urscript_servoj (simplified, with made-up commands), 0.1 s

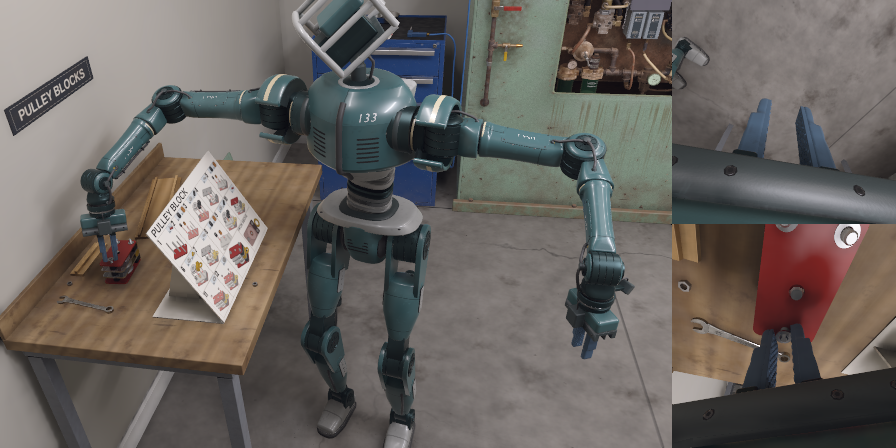R joints 89 82 -111 78 -78 57 -55, 429 -562 89, 21 9 -97, -71 69 -9, 15. L joints 94 96 -112 84 -89 72 -66, 309 622 101, 0 0 -100, 80 60 0, 26. Torso joints 493. Base. Camera 1339 565 1042, -75 -37 -56, -42 91 -4
right: servoj([1.5553, 1.4388, -1.9372, 1.3599, -1.3614, 1.0017, -0.9611])
right: rq_move(220)
left: servoj([1.6415, 1.6831, -1.9514, 1.4634, -1.5457, 1.2598, -1.1477])
left: rq_move(194)
set_torso([0.493])
set_base([0.000, 0.000, 0.0000])

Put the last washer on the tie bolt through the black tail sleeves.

right: servoj([1.5472, 1.4347, -1.9396, 1.3554, -1.3570, 0.9922, -0.9643])
right: rq_move(227)
set_base([0.000, 0.000, -0.0002])
